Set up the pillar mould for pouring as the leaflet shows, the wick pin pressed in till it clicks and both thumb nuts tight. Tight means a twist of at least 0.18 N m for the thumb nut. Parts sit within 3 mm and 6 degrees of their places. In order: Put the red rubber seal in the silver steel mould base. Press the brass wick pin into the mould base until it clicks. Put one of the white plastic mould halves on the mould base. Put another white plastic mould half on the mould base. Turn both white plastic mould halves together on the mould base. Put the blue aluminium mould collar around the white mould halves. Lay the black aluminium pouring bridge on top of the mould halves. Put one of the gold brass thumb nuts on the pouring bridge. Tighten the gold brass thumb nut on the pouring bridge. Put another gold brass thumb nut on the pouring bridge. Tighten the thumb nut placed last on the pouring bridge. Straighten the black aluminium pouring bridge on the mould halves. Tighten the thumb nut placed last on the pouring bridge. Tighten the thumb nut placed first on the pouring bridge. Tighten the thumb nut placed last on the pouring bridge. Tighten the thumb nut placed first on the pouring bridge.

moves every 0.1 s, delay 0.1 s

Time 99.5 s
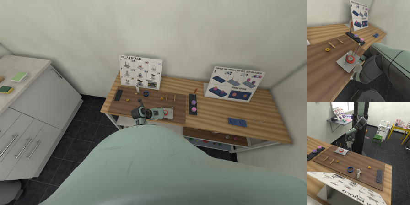C559 R511704348496597526599500516023t519528648i520585650m508554576r486552567e503666243

R517500499500491500500
R517499500501491499500
R518500499501491499500
R518499499501491500500
R518499499500491500500
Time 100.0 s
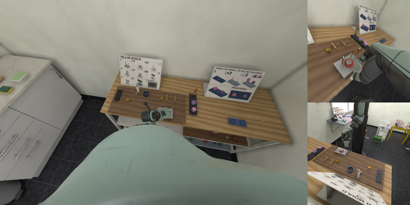C559 R520704347491597525594500534023t519528648i520585650m508554576r486552567e503665235

R518500499500491499500
R517500501501492499500
R513500504501494500500
R510500507500496500500
R506500512
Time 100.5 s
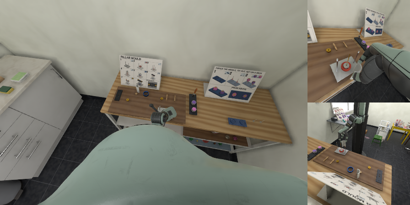C559 R529704348487596523588500548023t519528648i520585650m508554576r486552567e500665232

R504500516
R503501516
R502501516
R501501515
R501500514
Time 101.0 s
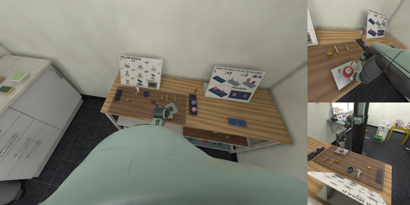C559 R531704357488597523588500548023t519528648i520585650m508554576r486552567e501666240

R501500511
R501500508
R501501504
Rt502509499
hold
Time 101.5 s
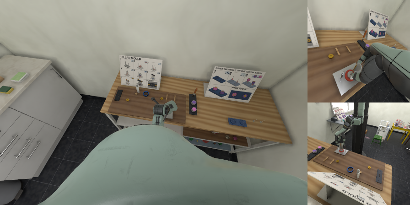C559 R531705361488597523588500548023t519528648i520585650m508554576r486552567e501666246

R500499500
hold
R500500501
R500501502
R500502501
